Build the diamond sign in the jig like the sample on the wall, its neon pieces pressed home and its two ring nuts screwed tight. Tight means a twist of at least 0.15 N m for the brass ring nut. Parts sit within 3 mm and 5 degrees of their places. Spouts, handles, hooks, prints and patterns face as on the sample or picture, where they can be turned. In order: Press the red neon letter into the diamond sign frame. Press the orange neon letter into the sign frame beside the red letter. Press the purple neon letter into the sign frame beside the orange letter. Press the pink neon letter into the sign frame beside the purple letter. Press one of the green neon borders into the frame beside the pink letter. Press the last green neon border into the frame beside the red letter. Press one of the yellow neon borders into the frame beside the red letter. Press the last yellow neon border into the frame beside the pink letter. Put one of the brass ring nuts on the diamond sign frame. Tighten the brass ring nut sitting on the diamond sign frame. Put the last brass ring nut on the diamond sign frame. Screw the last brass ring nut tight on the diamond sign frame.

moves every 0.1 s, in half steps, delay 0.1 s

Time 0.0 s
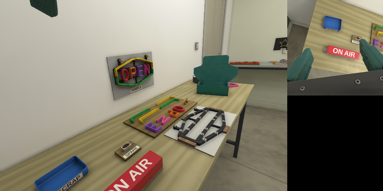C519 R467491284458577547537467587094e542456321

hold
R500494500
R500480500e500482500
R500462500e500464500
R500452500e500454500
R500454500e500454500
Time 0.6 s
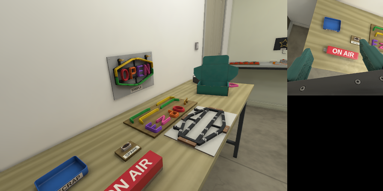C519 R467485284457577547537467587094e542452321

R502460499e500458500
R502474499e498470501
hold
hold
hold
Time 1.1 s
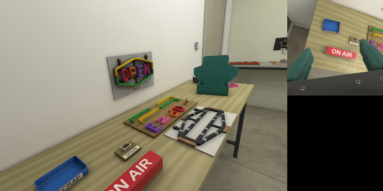C519 R467478284458577547537467587094e542443321

hold
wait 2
B501496499
B503489497
B506480495
B508471494
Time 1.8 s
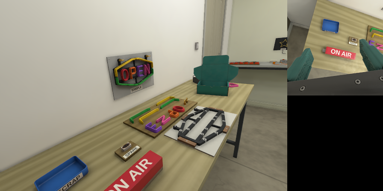C519 R468478287458577547537467587094e543443324

B510463492
B512457490
B514451488
B516445487
B517440486
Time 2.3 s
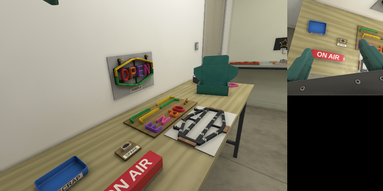C519 R478478314459577549540467585094e554443348

B517437485
B518436485
B518435485
B518435485
B517436485
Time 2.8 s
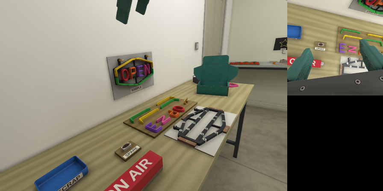C519 R495478358462577551545467583094e574443388

B517439486
B516444487
B514449488
B512455489
B511462491
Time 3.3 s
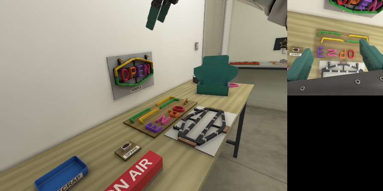C519 R514478398465577553549467581094e594444423

B509469493
B507477494
B504486496
hold
hold
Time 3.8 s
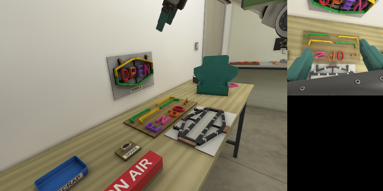C519 R524478417466577554552467579094e605444440

hold
hold
R501502502500500500477
R499508506499500498500
R500522517495502496500
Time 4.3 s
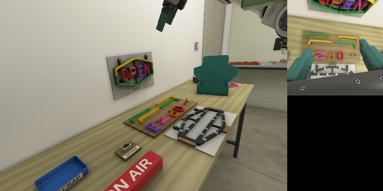C519 R524478416466577554552467579094e605444440

R499538530491504494500
R499560544486506493500
R501580555482508491500
R506594562480510489500
R510600561480510489500
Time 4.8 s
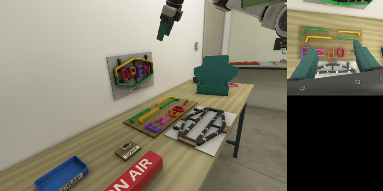C519 R524489424472583548553471580071e607453445

R515606558479510490500
R518608555479510490500
R524610549479510490500e529582521
R528610544480508492500e531584517
R531612539481508494500
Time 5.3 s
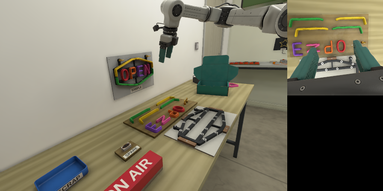C519 R528519440486594532558482579071e613472452

R532612534481508494500
R536612529483508492500
R540612523483508492500
R545612516481508494500
R546612510482508495500
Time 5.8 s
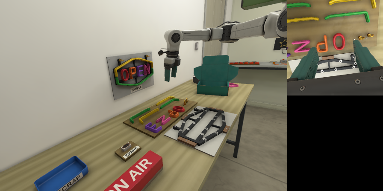C519 R536546449493598518563490577071e622492454

R544606504484508494500
R542596498487506495500
R535578495489504495500
R528556495492502498500
R515532497494502499500
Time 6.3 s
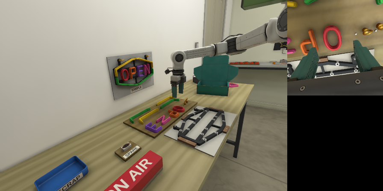C519 R548576450500600502567498574071e630508451

R507514500e502516496
hold
R502500499
hold
hold
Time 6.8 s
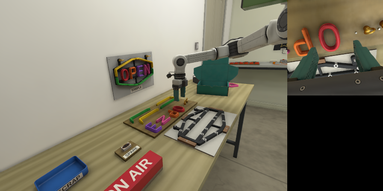C519 R550581450500600500568500573071e632512450

hold
R500502500
R499506498
R497516495
R493528493
R490538490
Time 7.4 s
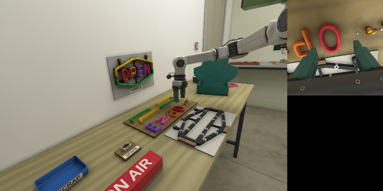C519 R550583449500600500568500573071e632513450

R489542488
R492542491
R497544495500502500500
R498540497
R499532498500500500460
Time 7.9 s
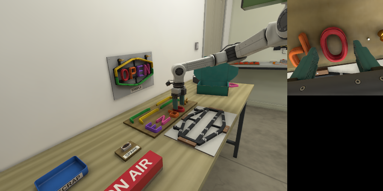C519 R548594447500600500569500573071e629519449

R500520500500500500460
R500510500500500500460
hold
R500500500500500500460
R500500500501500502490
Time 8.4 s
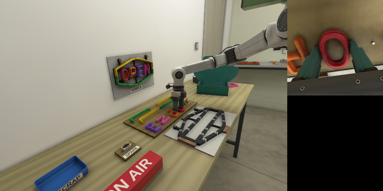C519 R548598447501600500569500573058e628521448

R500500500501500502490
R500500500500500500490
hold
hold
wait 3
R500494500
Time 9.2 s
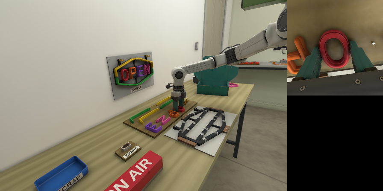C519 R548598447500600500569500573058e628521448

R500484500
R502462499
R501444497
R502442484
R502452467
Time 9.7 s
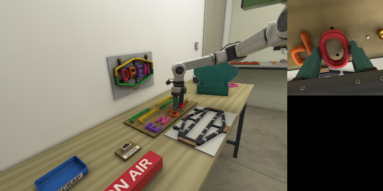C519 R548590447500600500569500573058e629517449

R503472437e500498500
R504488410e495514496
R507496389
R507498379
R507500375
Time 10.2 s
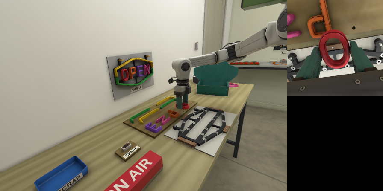C519 R549585429500600500569500573058e628517449

R507500375
R508500376
R508500381500500500500
R506506399
R505516422
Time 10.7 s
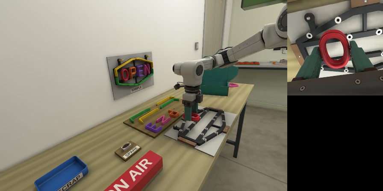C519 R551585393500600500569500573058e616523447

R503530454
R501540480e497530485
R501534494
R500522500
hold
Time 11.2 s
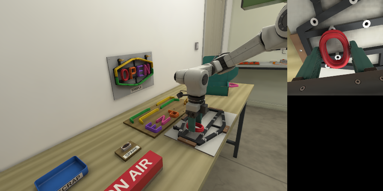C519 R552593385500600500569500573058e610531443

R500502500
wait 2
R502502499
R502504499
R502504499
R500506500
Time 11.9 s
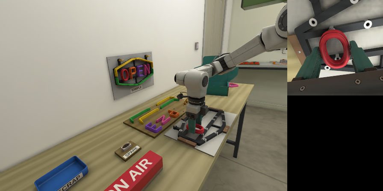C519 R552594385500600500569500573058e611532443

R500510500
R500512500
R500514500
R500518500
R500520500
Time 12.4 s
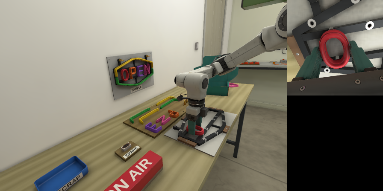C519 R552596385500600500569500573058e611532442

R502520499
hold
hold
R502514499
R502506499
R502500499
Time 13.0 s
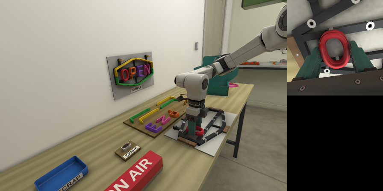C519 R552597385500600500569500573058e611532442

R502494499
R500492500
hold
hold
hold
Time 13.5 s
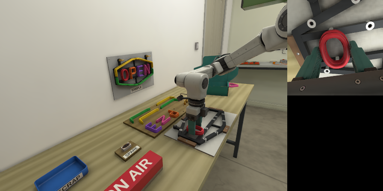C519 R552596385500600500569500573058e611532442

R502508499
R502514499
R500506500
R500502500500500500510
R500500500500500500506
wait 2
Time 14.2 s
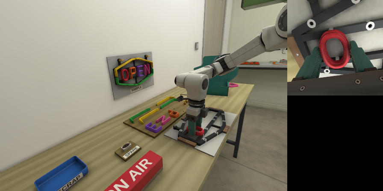C519 R552597385500600500569500573058e611532442

hold
hold
R500498500
R500492500
R500480500
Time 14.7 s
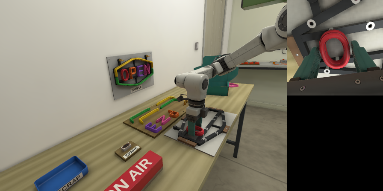C519 R552597385500600500569500573064e611532442

R498462501
R497448507
R490452531
R482468558500500500503
R470484588e529474514
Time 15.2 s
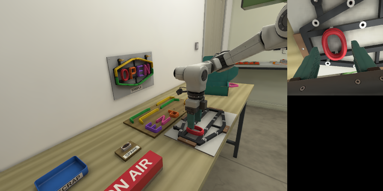C519 R551587387500600500568500573064e610527445

R462494611
R457500626
R457500626500500500500
R461500614
R469504596
